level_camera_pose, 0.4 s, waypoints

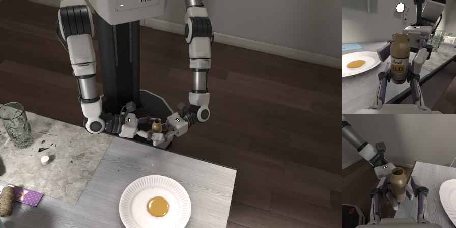R 10 830 749, 96 26 14, 14 0 -99, 58. L -4 867 742, -79 0 -62, -62 0 79, 31. Camera 939, 5 71 71, 100 -7 0
R503707437596526514514500401058 L499717435421500438438500579031

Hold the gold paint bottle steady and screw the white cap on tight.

R471699432581550529542484411052 L499717435421500438438500579000
